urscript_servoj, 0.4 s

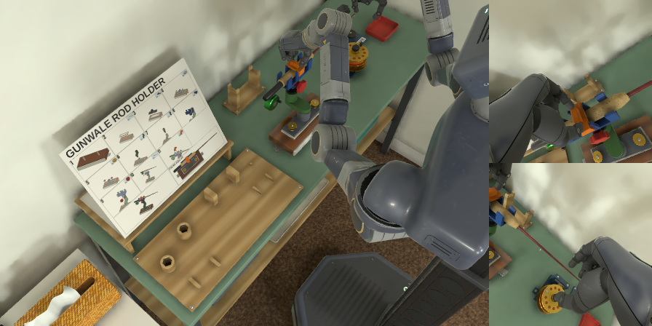R joints 57 55 -22 91 48 -107 -20, 484 -436 321, 0 0 -100, 99 17 0, 28, tips 15 17 124, 15 77 125, 6 43 74, -10 40 66, -22 39 59. L joints -41 65 -12 49 -15 -88 48, 560 -194 256, -2 -4 -100, -100 -2 2, 16, tips 16 -26 124, 15 -68 126, 6 -45 63, -10 -43 56, -22 -42 51. Torso joints 664. Base. Camera 22 683 1252, 35 -42 -83, -77 -64 0
servoj([0.9987, 0.9654, -0.3852, 1.5835, 0.8335, -1.8603, -0.3496]) # right
rq_move(180) # right
set_thumb([0.015, 0.017, 0.124]) # right
set_index([0.015, 0.077, 0.125]) # right
set_middle([0.006, 0.043, 0.074]) # right
set_ring([-0.010, 0.040, 0.066]) # right
set_little([-0.022, 0.039, 0.059]) # right
servoj([-0.7164, 1.1323, -0.2142, 0.8622, -0.2545, -1.5347, 0.8363]) # left
rq_move(213) # left
set_thumb([0.016, -0.026, 0.124]) # left
set_index([0.015, -0.068, 0.126]) # left
set_middle([0.006, -0.045, 0.063]) # left
set_ring([-0.010, -0.043, 0.056]) # left
set_little([-0.022, -0.042, 0.051]) # left
set_torso([0.664])
set_base([0.000, 0.000, 0.0000])

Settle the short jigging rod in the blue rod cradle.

servoj([0.9989, 0.9638, -0.3855, 1.5855, 0.8332, -1.8604, -0.3491]) # right
set_middle([0.006, 0.044, 0.074]) # right
set_little([-0.021, 0.039, 0.059]) # right
servoj([-0.6996, 1.1604, -0.2074, 1.0452, -0.2504, -1.7278, 0.7622]) # left
rq_move(183) # left
set_thumb([0.015, -0.018, 0.124]) # left
set_index([0.015, -0.076, 0.126]) # left
set_middle([0.006, -0.044, 0.071]) # left
set_ring([-0.010, -0.040, 0.064]) # left
set_little([-0.021, -0.040, 0.057]) # left
set_base([0.000, 0.000, 0.0002])
